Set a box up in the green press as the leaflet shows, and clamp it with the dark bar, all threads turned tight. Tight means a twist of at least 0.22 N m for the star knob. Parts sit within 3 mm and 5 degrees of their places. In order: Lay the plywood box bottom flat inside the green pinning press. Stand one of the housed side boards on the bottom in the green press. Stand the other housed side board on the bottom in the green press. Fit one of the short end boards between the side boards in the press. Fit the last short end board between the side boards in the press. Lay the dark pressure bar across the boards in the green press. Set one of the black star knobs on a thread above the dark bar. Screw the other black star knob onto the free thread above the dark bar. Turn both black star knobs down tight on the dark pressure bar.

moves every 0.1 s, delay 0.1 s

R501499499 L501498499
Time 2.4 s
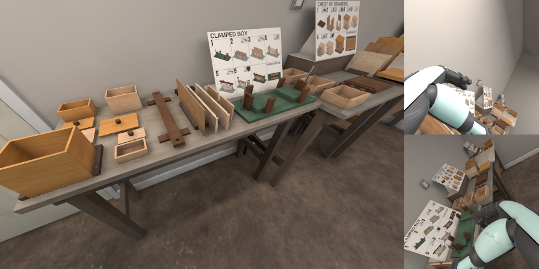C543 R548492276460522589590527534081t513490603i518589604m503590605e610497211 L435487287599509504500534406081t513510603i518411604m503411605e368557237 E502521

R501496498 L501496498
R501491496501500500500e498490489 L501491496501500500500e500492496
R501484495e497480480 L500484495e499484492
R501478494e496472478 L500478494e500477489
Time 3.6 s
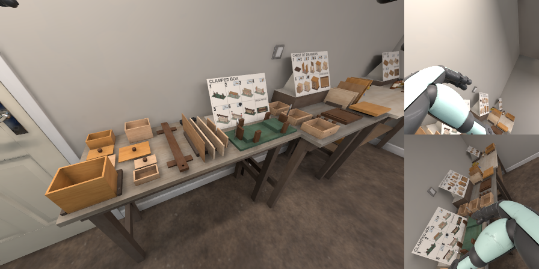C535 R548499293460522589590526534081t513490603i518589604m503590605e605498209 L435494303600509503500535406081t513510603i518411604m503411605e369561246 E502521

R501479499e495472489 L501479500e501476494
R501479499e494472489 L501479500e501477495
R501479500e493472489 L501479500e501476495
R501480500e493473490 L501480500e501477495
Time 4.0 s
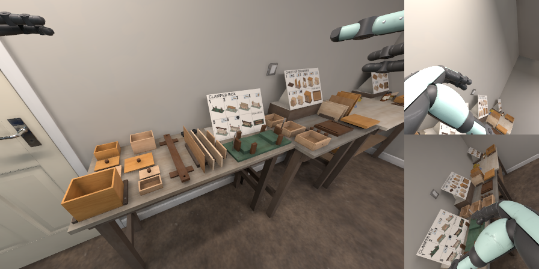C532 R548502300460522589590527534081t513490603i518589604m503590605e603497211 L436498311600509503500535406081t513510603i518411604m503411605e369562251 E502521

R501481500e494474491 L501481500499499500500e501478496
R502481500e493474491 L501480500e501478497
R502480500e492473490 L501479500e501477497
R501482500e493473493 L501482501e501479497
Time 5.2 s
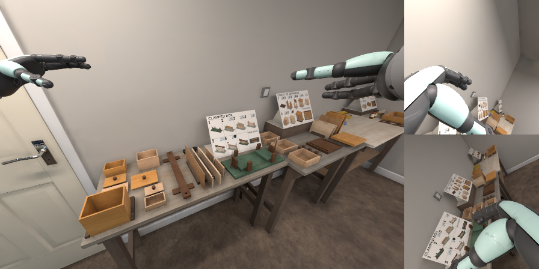C528 R549509311460522589590528533081t513490603i518589604m503590605e599497216 L436504322599510504500534406081t513510603i518411604m503411605e371566257 E502521

R501502499498499503500
R501508502495497509500e508505504
R500515504492495517500e513508506
R498520504489493525500e519512509
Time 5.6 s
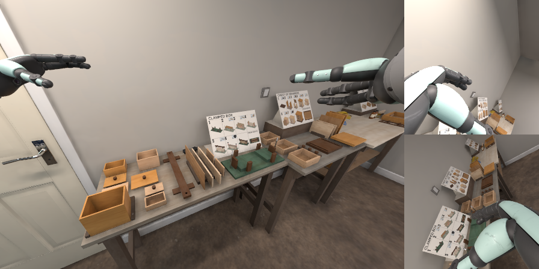C528 R548513312454522586584542534081t513490603i518589604m503590605e602498218 L436504322599510504500534406081t513510603i518411604m503411605e371565257 E502521

R495522503486491533500e525517511
R493522501483490541500e529523513
R491517500482491549500e532528515
R491510501480493557500e534534516
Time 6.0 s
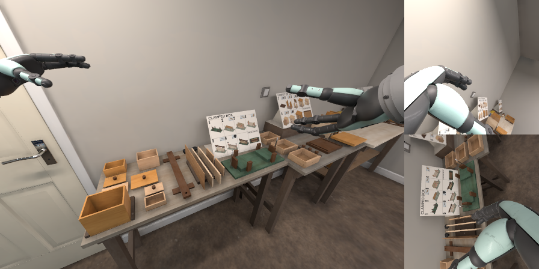C528 R544522313434506574538588527081t513490603i518589604m503590605e614508223 L436504322599510504500534406081t513510603i518411604m503411605e370565257 E502521

R495501503478495563500e534540517
R505492508476499569500e533547516
R519487515474504573500
R536489523473508575500
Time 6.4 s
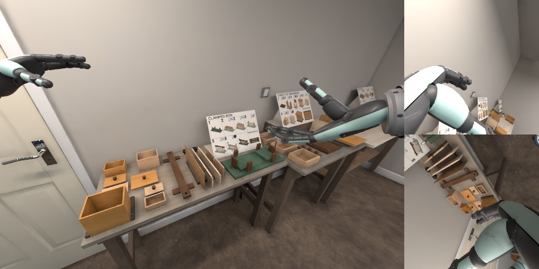C528 R544520317443471577453588498081t513490603i518589604m503590605e625521228 L436504322599510504500534406081t513510603i518411604m503411605e370566257 E502521

R552499530470512576500
R564516534467516574500
R569536535465518571500
R568557531464519566500e506561499
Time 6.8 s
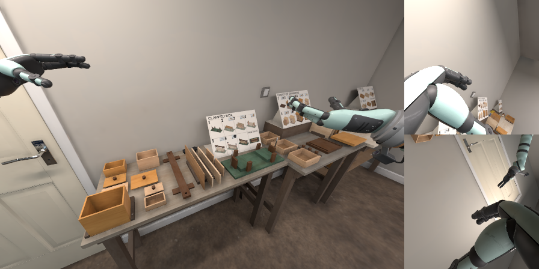C528 R569524331497479598401491495081t513490603i518589604m503590605e634546231 L436504322599510504500534406081t513510603i518411604m503411605e370565257 E502521

R559574523463519560500e501559497
R545585514462518554500e497553496
R530587504464516547500e494546495
R517581496467513539500e493540493
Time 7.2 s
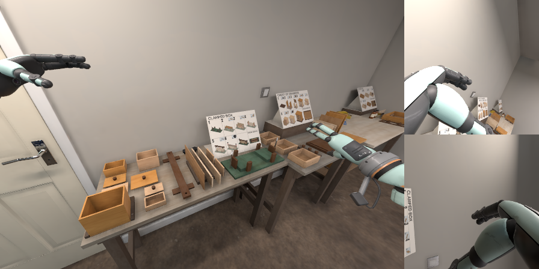C528 R594564340514550586453427550081t513490603i518589604m503590605e634576229 L436504322599510504500534406081t513510603i518411604m503411605e370565257 E502521

R506570490471510531500e492532494
R499557488476508525500e493525495
R497541488481505518500e494517497
R497524491488503511500
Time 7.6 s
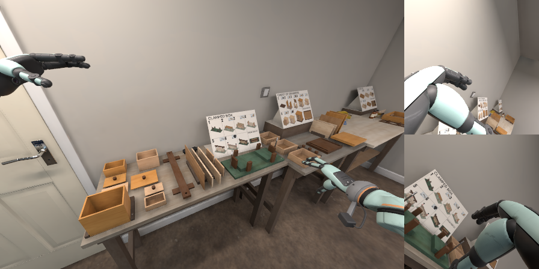C528 R595590336498578563486437577081t513490603i518589604m503590605e632586226 L436504322599510504500534406081t513510603i518411604m503411605e370565257 E502521

R498509496
R499502498499500501500
R500499499
hold
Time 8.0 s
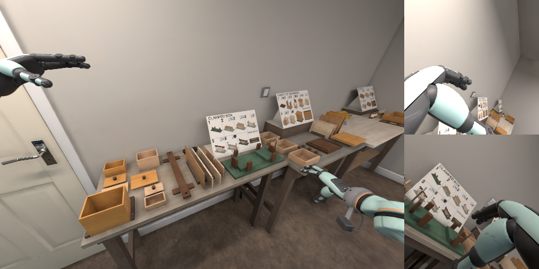C528 R594595334494582557492442581081t513490603i518589604m503590605e631589226 L436504322599510504500534406081t513510603i518411604m503411605e370566257 E502521

hold
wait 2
R500496498
hold
hold
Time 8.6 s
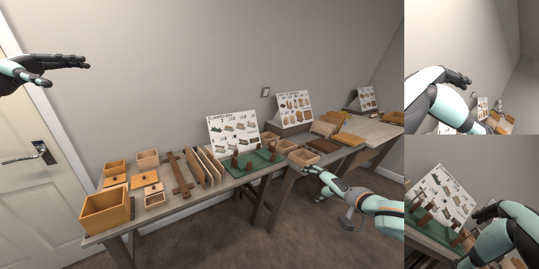C528 R594594334494582557491442581081t513490603i518589604m503590605e631589226 L436504322599510504500534406081t513510603i518411604m503411605e370566257 E502521

hold
L498504499502500503500t500495501i500505501m500506500
L496511499503500506500t500489501i500511501m500511500
L494516498505500510500t500489501i500512501m500512500
L493519496507500514500t500488500i500512500m500512500
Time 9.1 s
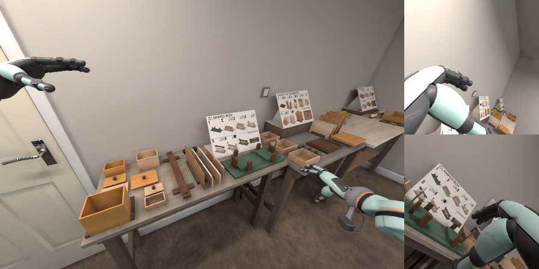C528 R594594334494582557492442581081t513490603i518589604m503590605e631589226 L435508322599516504498537407072t513503605i518419606m503418605e370568257 E502521

L493522496508501516500t500489500i500511500m500512500
L493523496508501517500t500488500i500511500m500512500
L493523496508501517500t500487500i500511500m500512500
L493523495508501517500t500493500i500507500m500507500
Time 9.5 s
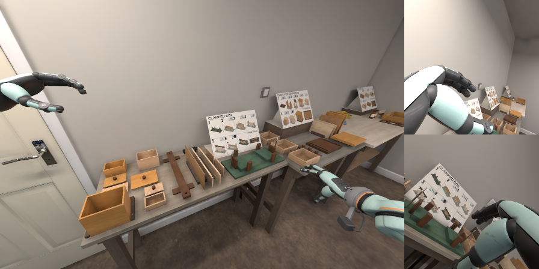C528 R594594334494582557492442581081t513490603i518589604m503590605e631589226 L431519321592538507487546412045t513490605i518433606m503432605e371572256 E502521

L493524495508502517500t500491499i500506499m500503499
L494524496508503517500t500501500i500503500m500502500
L494524496508503517500t500499500m500501500
L493523496508503517500t501486497i500510498m500506499
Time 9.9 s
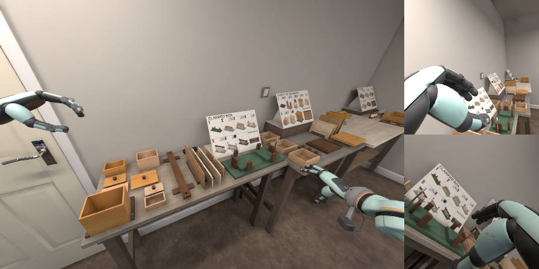C528 R594594334494582557492442581081t513490603i518589604m503590605e631589226 L428530320582557510474551418031t513482604i518439605m504438605e371575255 E502521

L493524496508504517500t500498500i500501500m500502500
L494524496507505517500t500492499i500505499m500503500
L494524496507505517500t499505501i500495501m500499501
L494524496507506516500t500504501
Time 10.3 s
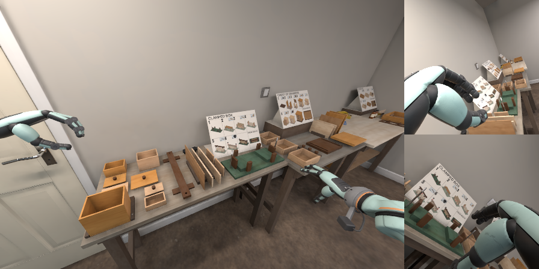C528 R594594334494582557492442581081t513490603i518589604m503590605e631589226 L425541319566574514457552426022t513477604i518444605m504441605e371578253 E502521

L494524495507507516500e503510501
L494524495507507516500i500499500e503510500
L494524496507507515500
L493525496507508515500
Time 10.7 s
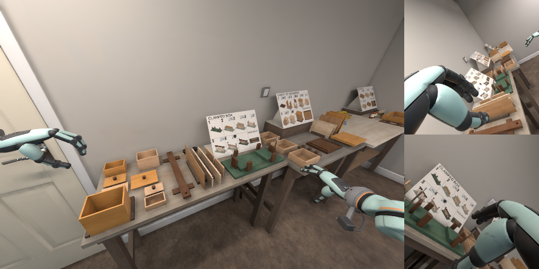C528 R594594334494582557492442581081t513490603i518589604m503590605e631589226 L422553317548586518438547437028t513481605i518440605m504440605e372583252 E502521

L493525496507509516500
L494525496506509515500
L494525496506510515500
L494525496506510515500
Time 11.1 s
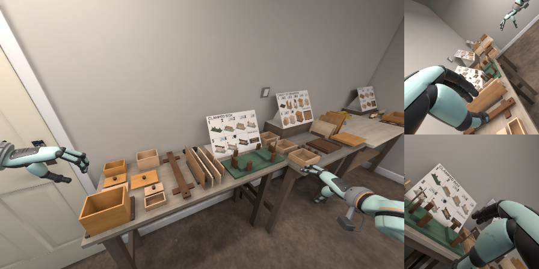C528 R594594334494582557492442581081t513490603i518589604m503590605e631589226 L418567316527593523419535453028t513481605i518441605m504440605e373588250 E502521

L494525496506510514500e504511498
L493525495506511514500e504512498
L493525495506511514500e504511497
L493525496505511514500e504511496
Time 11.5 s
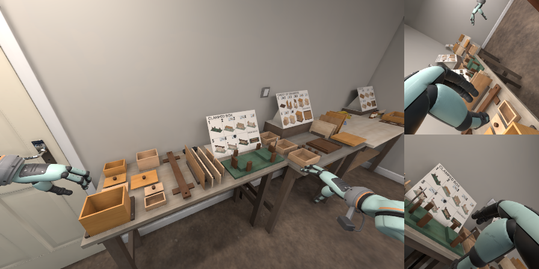C528 R594594334494582557492442581081t513490603i518589604m503590605e631588226 L414579315511595529407520470028t513481605i518441605m504440605e375593248 E502521

L494524496505511513500
L495521496505510512500
L496516496503508509500
L497510497502505506500
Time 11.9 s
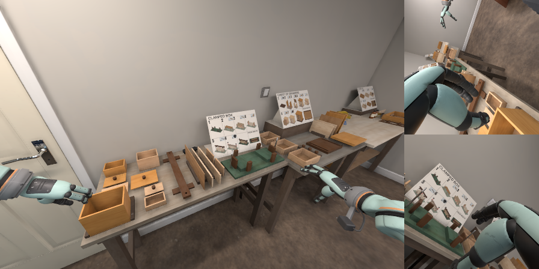C528 R594594334494582557492442581081t513490603i518589604m503590605e631589226 L411589314499593536401504486028t513481605i518441605m504440605e376597246 E502521

L499504499501502503500
hold
hold
hold
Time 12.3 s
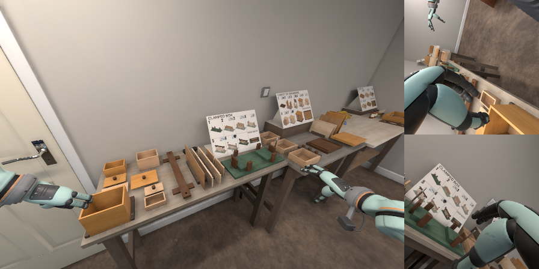C528 R594594334494582557492442581081t513490603i518589604m503590605e631589226 L411592314496593537401500490028t513481605i518441605m504440605e376598246 E502521

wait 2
L499498498
L500497498
L500498498
hold
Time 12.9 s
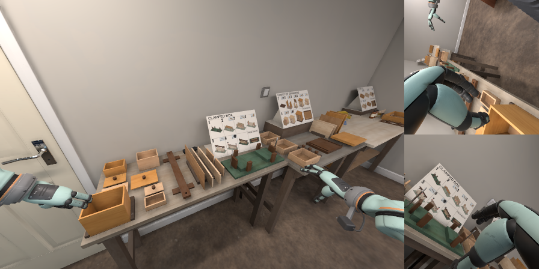C528 R594594334494582557492442581081t513490603i518589604m503590605e631589226 L410591313496593537401500490028t513481605i518441605m504440605e376598246 E502521

hold
hold
B502497501
B506492503
B511487505
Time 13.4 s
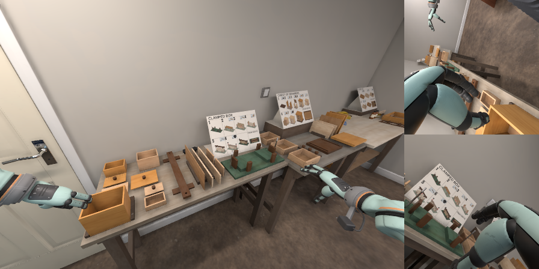C528 R595594335494582557491442581081t513490603i518589604m503590605e632589227 L411592314497593537401500490028t513481605i518441605m504440605e377598246 E502521

B515482507
B519477509
B524472510
B527467512
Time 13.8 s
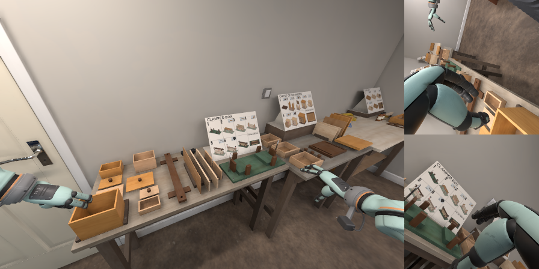C528 R595594334494582557492442581081t513490603i518589604m503590605e630589224 L411591314496593537401500490028t513481605i518441605m504440605e375598245 E502521

B531463514
B534459515
B537455517
B539453518
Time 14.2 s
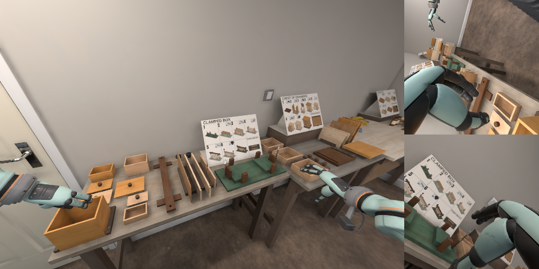C528 R594594334494582557491442581081t513490603i518589604m503590605e631589226 L411592314496593537401500490028t513481605i518441605m504440605e377598246 E502521

B542450519
B544448519
B545447520
B545446520
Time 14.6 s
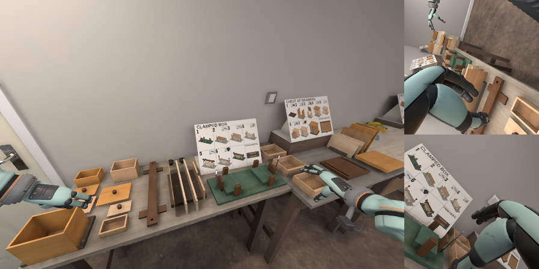C528 R594594334494582557492442581081t513490603i518589604m503590605e628589223 L410591314496593537401500490028t513481605i518441605m504440605e374598245 E502521

B545445520
B546445521
B546447521
B545447520
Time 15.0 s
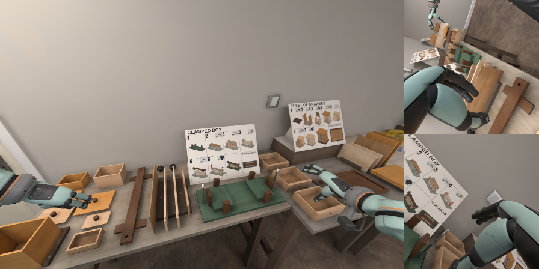C528 R594594334494582557492442581081t513490603i518589604m503590605e628589223 L410591314496593537401500490028t513481605i518441605m504440605e373598244 E502521

B543449519
B541451518
B539454517
B536457516
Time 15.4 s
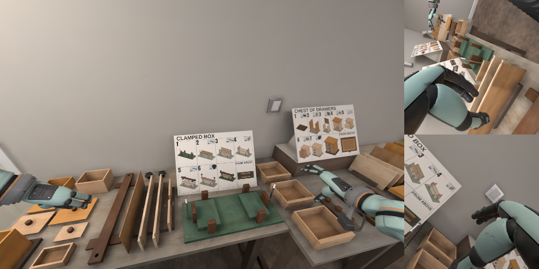C528 R594594334494582557492442581081t513490603i518589604m503590605e630589225 L410591313496593537401500490028t513481605i518441605m504440605e376598245 E502521

B533460515
B529464514
B526469512
B522473510
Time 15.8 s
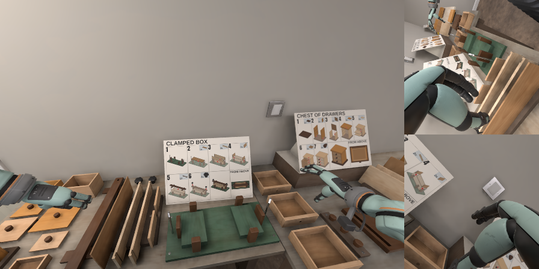C528 R594594334494582557492442581081t513490603i518589604m503590605e630588225 L410591313496593537401500490028t513481605i518441605m504440605e375598245 E502521

B518478508
B514483506
B509489504
B505494502
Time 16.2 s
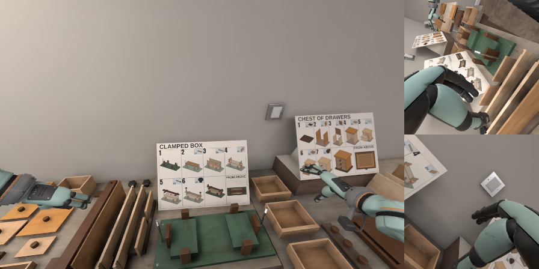C528 R594594334494582557492442581081t513490603i518589604m503590605e630588225 L410591313496593537401500490028t513481605i518441605m504440605e375598244 E502521

hold
hold
hold
hold
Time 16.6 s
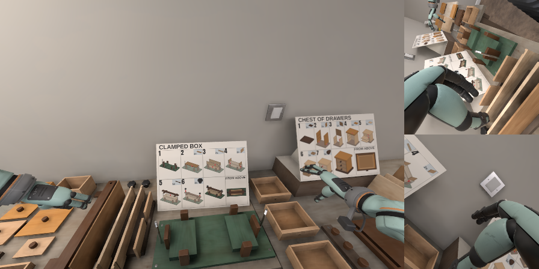C528 R594594334494582557491442581081t513490603i518589604m503590605e631589226 L410591313496593537401500490028t513481605i518441605m504440605e377598246 E502521

hold
hold
hold
hold
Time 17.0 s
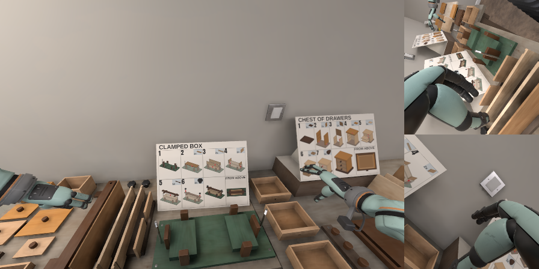C528 R594594334494582557492442581081t513490603i518589604m503590605e631589226 L410591313496593537401500490028t513481605i518441605m504440605e376598245 E502521

E501502
E507519
E518548
E529577
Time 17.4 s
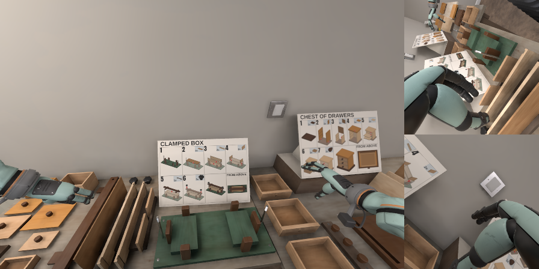C532 R597593332495582557494442581081t513490603i518589604m503590605e631587222 L413590316497593537400500492028t513481605i518441605m504440605e377596249 E503525

E535592
E532584
E522557
hold
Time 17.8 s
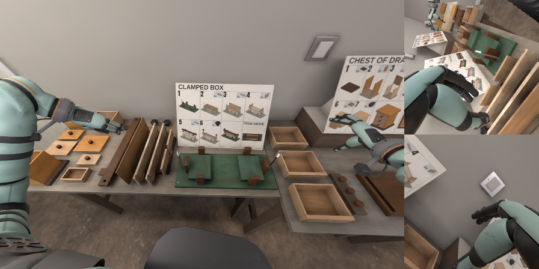C551 R610586322503582558504442582081t513490603i518589604m503590605e629580209 L425583329502593537400500505028t513481605i518441605m504440605e381589267 E511544

hold
hold
hold
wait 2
L500505502
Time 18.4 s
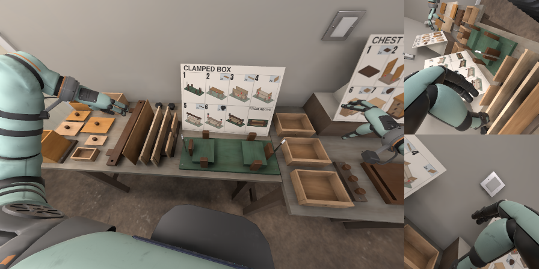C554 R612585320504582557506442581081t513490603i518589604m503590605e629579206 L427582332503593537400500507028t513481605i518441605m504440605e382588271 E512548

L500512505
L500520509
L501526511
L501528512e519523501
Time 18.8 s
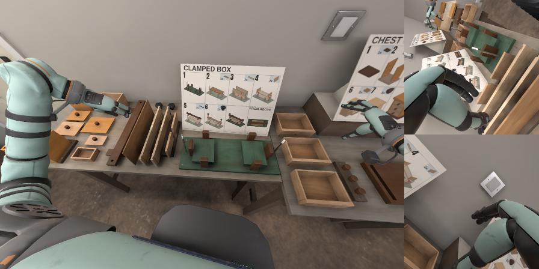C554 R612585320504582557506442582081t513490603i518589604m503590605e629579206 L427589335503593537400500508028t513481605i518441605m504440605e386594271 E512548

L500526511e519522502
L500519508
L500512504
L500505501
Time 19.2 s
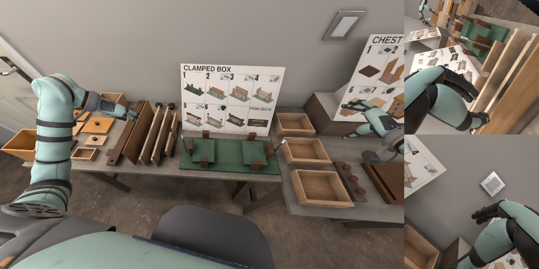C554 R612585320504582557506442582081t513490603i518589604m503590605e629579206 L428599340503593537400500508028t513481605i518441605m504440605e391600272 E512548

hold
hold
L500506503501499500500t500496500i500502500m500503500
L500514506t500494500i500505500m500505500
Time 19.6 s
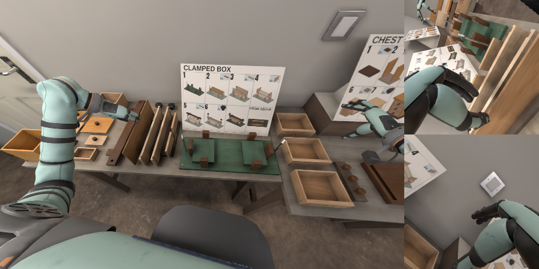C554 R612585320504582558506442581081t513490603i518589604m503590605e629579206 L428601340503593537400500507028t513481605i518441605m504440605e393603272 E512548

L500517507t500494500m500505500
L501517507t500495500i500505500m500506500
L501516506t500495500i500505500m500506500
L500513505t500495500i500505500m500506500e513509501
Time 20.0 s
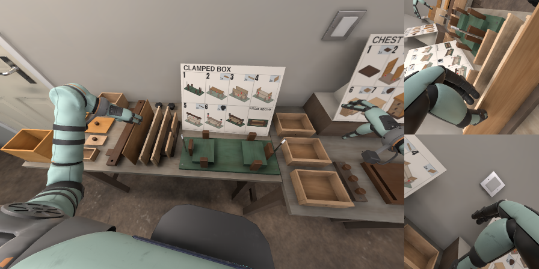C554 R612585320504582557506442582081t513490603i518589604m503590605e629579206 L428608344503593538400500507017t513475605i518446605m504446606e397606271 E512548

L500506502t500495500i500505500m500506500
Lt500495500i500505500m500506500
Lt500495500i500505500m500506500
L499499499t500494500i500505500m500505500
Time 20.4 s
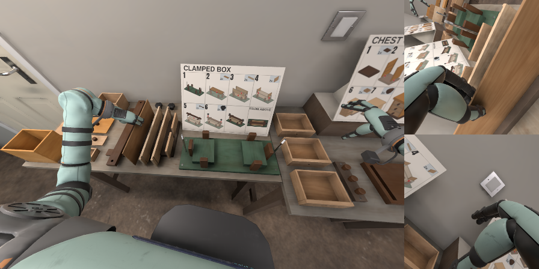C554 R612585320504582557506442581081t513490603i518589604m503590605e629579206 L428612345503593538400500507005t513470605i518451605m504453606e400608272 E512548

Lt500499499i500506500m500501499
Lt501490496i500505498m500504497
Lt502481492i499510495m500507496
Lt503474487i499513492m501509495
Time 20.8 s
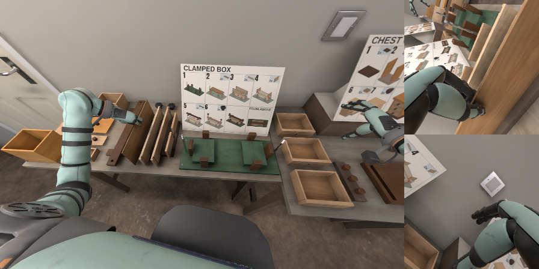C554 R612585320504582557506442581081t513490603i518589604m503590605e629579206 L428612345502593538400500507001t513469605i518456606m503455606e400608272 E512548

L500496499
L500487499t503476488i497513493
L500477499t501476489
L501464498m499509496e483479512
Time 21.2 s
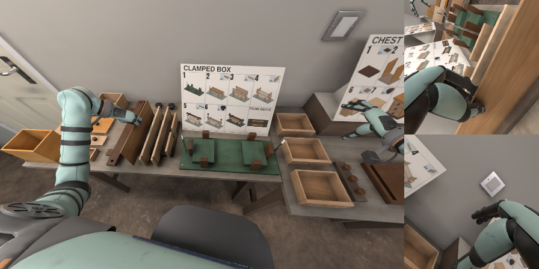C554 R612585320504582557506442582081t513490603i518589604m503590605e629579206 L428610345502593538400500507000t515467604i524457604m505456605e399607272 E512548

L503453497501502501500e481472516
L510450495504504504500t503475489m499511495e483470518
L518451492506506506500e486470518
L525453489509509507500e490470520
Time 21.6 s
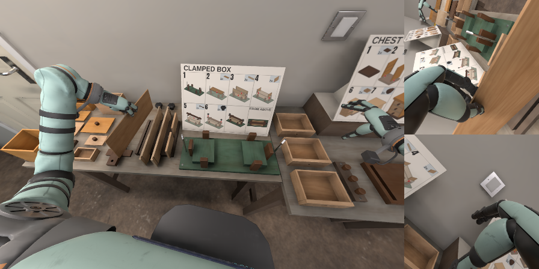C554 R612585320504582557506442582081t513490603i518589604m503590605e629579206 L431590344500591541401495510000t513467605i523458604m502455606e390592280 E512548

L530456488510510508500e495469522
L532458487511511509500e499468524
L533460487511511509500t505474488i494513494e502466526
L534466489511511509500e507468527
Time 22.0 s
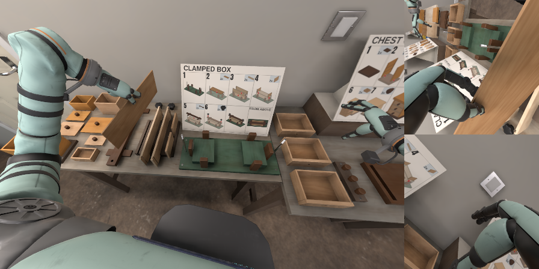C554 R612585320504582557506442581081t513490603i518589604m503590605e629579206 L443573340495584554404481521000t513468605i523458604m501456606e388582288 E512548

L536472490512512509500t505474487m503510494e513472528
L539479492512512509500i500514494e520477529
L541486493512511509500t502476488m502506496e526482529
L543493495512511509500t499478489i503516493m501504498e531488528
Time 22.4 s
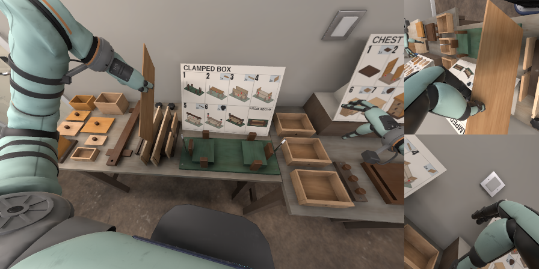C554 R612585320504582557506442582081t513490603i518589604m503590605e629579206 L458560336494573568413462532000t517465604i514454605m503460604e393568300 E512548

L545500496511512509500e537495527
L547507498511512509500t496480490i502518491m500503499e542502525
L549511499512512509500e546508522
L550514499512512509500t494481490e549512519
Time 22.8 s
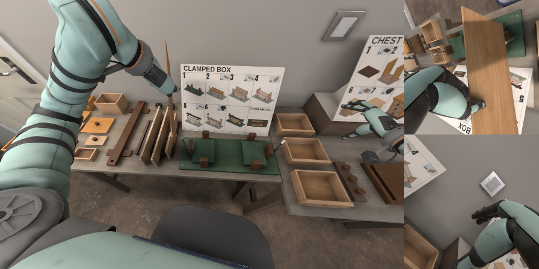C554 R612585320504582557506442582081t513490603i518589604m503590605e628579206 L478560335496559580426444537000t519463603i514453606m504460604e408564312 E512548

L550515499512511509500e550515514
L549516499512511509500t493480490m501505497e550517509
L547516498512512509500e548520503
L543518495512512509500e544523498
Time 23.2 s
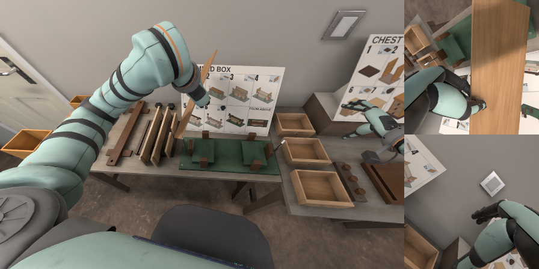C554 R612585320504582557506442582081t513490603i518589604m503590605e628579206 L500567336502544590442428537000t519465604i519454605m503458605e429569318 E512548

L538520492512512509500t492479489e538524494
L531523488512512510500e531526491
L525525485512512510500
L520526482512511509500
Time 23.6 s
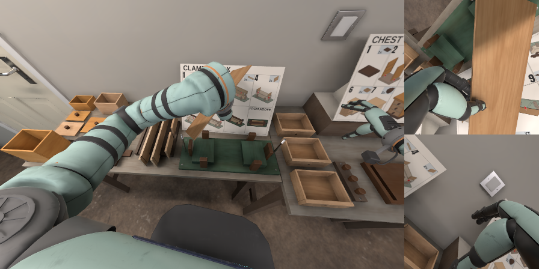C554 R612585319504582557506442582081t513490603i518589604m503590605e628579206 L518577333514527595462413530000t517465604i519454605m503458605e447581315 E512548

L514528479511511509500
L507530475511511510500t492479489
L502532473512511510500
L499534471511511510500
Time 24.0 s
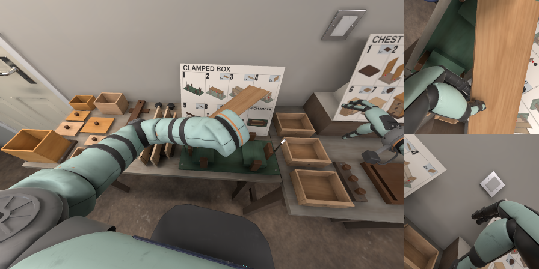C554 R612585320504582557506442581081t513490603i518589604m503590605e628579206 L524590324526513596480404519000t517465604i519454605m503457605e449589311 E512548

L498534471511511510500
L498534473510511509500
L498533476509509508500t491478489m501507496
L498528483506506506500
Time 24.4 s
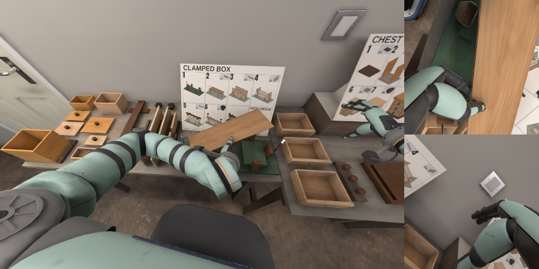C554 R612585320504582557506442581081t513490603i518589604m503590605e628579206 L524605312541502591496400504000t516466604i519455605m503457605e448594308 E512548

L498520491502503503500
L499510497
Lt495478489i498515493
L499498500500500500500
